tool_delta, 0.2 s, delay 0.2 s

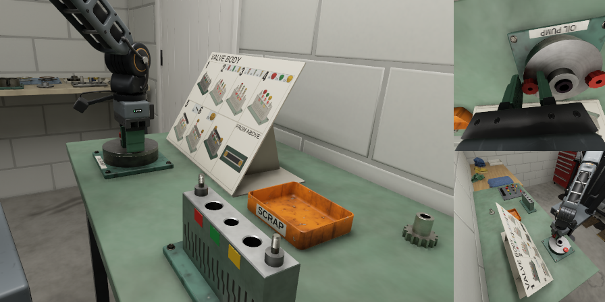R -205 232 695, 0 100 -1, -54 1 84, 28. Camera 297, 1 33 95, 100 -4 0

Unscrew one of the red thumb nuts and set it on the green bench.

R497493500499499391494
